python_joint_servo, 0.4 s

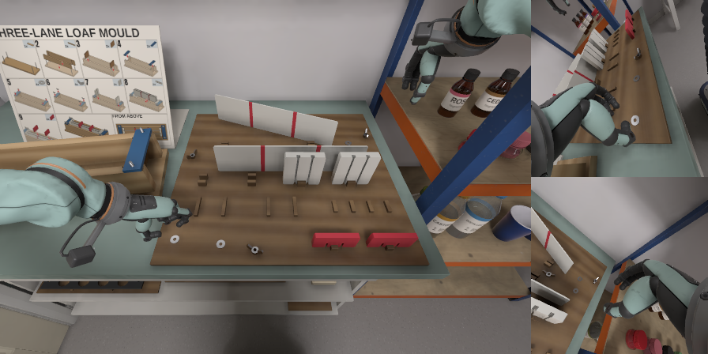R joints 95 77 -63 102 103 -97 88, 575 -273 232, 0 0 -100, 98 -18 0, 36, tips 12 15 104, 18 64 105, 3 64 105. L joints 80 90 -85 136 89 -38 18, 388 187 41, -1 0 -100, -51 86 0, 17, tips 14 -19 91, 14 -60 91, 5 -37 63. Torso joints 210. Base. Head 0 40. Camera 165 0 468, 65 0 -76, 0 -100 0
right.servo_j([1.660, 1.340, -1.101, 1.780, 1.803, -1.702, 1.539])
right.gripper.move(0.036)
right.move_thumb(0.012, 0.015, 0.104)
right.move_index(0.018, 0.064, 0.105)
right.move_middle(0.003, 0.064, 0.105)
left.servo_j([1.405, 1.570, -1.478, 2.371, 1.557, -0.669, 0.319])
left.gripper.move(0.017)
left.move_thumb(0.014, -0.019, 0.091)
left.move_index(0.014, -0.060, 0.091)
left.move_middle(0.005, -0.037, 0.063)
torso.move(0.210)
base.move(0.000, 0.000, 0.000)
head.move(0.000, 0.699)

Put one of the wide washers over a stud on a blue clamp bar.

right.servo_j([1.660, 1.339, -1.101, 1.779, 1.803, -1.701, 1.538])
left.servo_j([1.382, 1.557, -1.482, 2.366, 1.513, -0.654, 0.335])
left.move_thumb(0.015, -0.019, 0.091)
left.move_index(0.014, -0.059, 0.091)
left.move_middle(0.006, -0.037, 0.062)
head.move(-0.001, 0.699)
